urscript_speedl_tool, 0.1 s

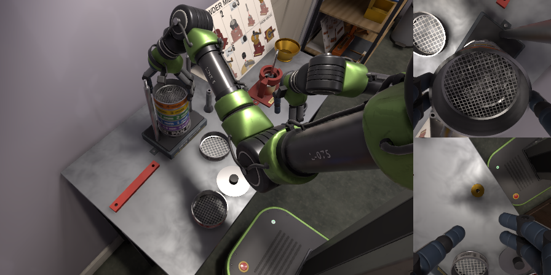R 240 632 514, 0 100 0, 36 0 -93, 38, tips 0 -28 145, 12 27 147, -12 27 147. L -95 583 562, 1 100 0, -99 1 14, 100, tips 0 57 145, 12 -60 147, -12 -59 147. Base. Camera 785, 2 82 57, 100 -2 0

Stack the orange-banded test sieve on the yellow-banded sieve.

speedl(in_tool([0.000, 0.000, 0.000, 0.00, 0.00, 0.00]), a=5) # right
rq_move(177) # right
set_thumb([0.000, 0.000, 0.000]) # right
set_index([0.000, 0.000, 0.000]) # right
set_middle([0.000, 0.000, 0.000]) # right
speedl(in_tool([0.000, 0.000, 0.000, 0.00, 0.00, 0.00]), a=5) # left
rq_move(41) # left
set_thumb([0.000, 0.017, -0.001]) # left
set_index([0.000, -0.013, 0.002]) # left
set_middle([0.000, -0.013, 0.001]) # left
set_base([0.000, 0.000, 0.00])
